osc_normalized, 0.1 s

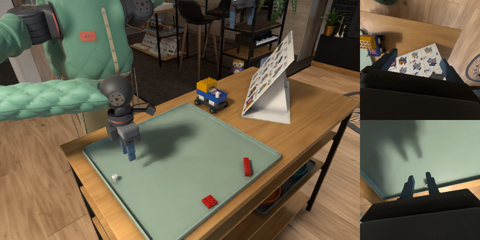R 707 -143 75, 0 0 -100, 100 1 0, 30. L 438 600 300, 0 0 -100, 0 100 0, 110. Base. Camera 1260 -322 558, -69 46 -55, 57 82 -3

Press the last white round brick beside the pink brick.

[0.021, -0.089, -0.022, 0.002, 0.007, -0.011, 0.45, 0.000, 0.000, 0.000, 0.000, 0.000, 0.000, -1.00, 0.000, 0.000, 0.000]
